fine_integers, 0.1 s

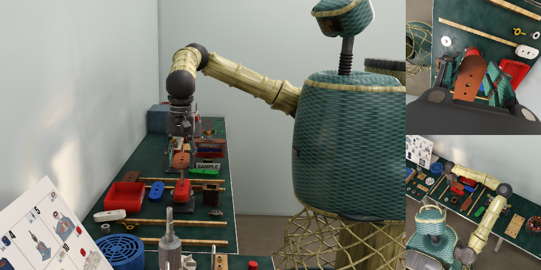R 626 164 174, 0 0 -100, 99 -15 0, 55. Base. Camera 676 1158 534, -11 -96 -27, -99 11 2
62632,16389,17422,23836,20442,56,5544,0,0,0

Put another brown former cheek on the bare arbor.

62559,16367,16908,23835,20444,53,4778,6,0,5
